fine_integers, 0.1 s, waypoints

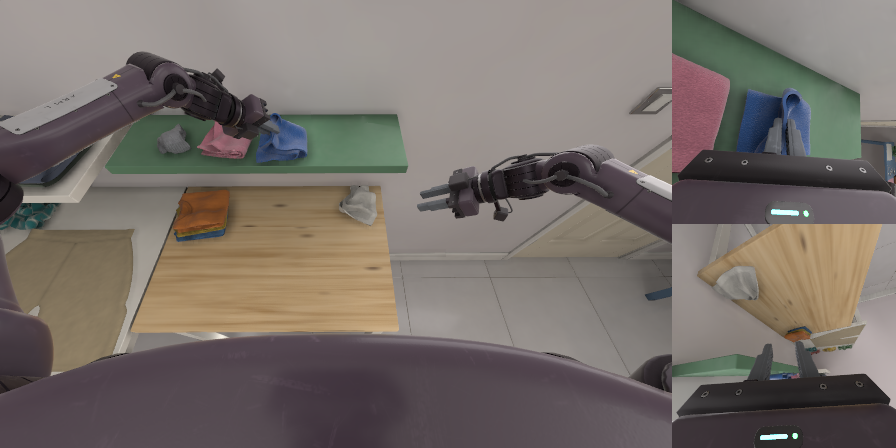R 503 -225 339, 25 70 -67, -94 34 0, 32. L 693 170 403, 50 -46 -74, 0 -85 53, 6. Base. Head 0 58. Camera 126 -1 837, 53 0 -85, 0 -100 0
50305,-22501,33886,-13691,19572,6058,3203,69314,17025,40325,25113,1896,6699,632,0,0,0,-14,10130

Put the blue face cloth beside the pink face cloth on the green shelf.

50307,-22574,33872,-13708,19555,6030,3203,69361,17560,39818,24851,1812,6258,544,0,100,5,-51,10130
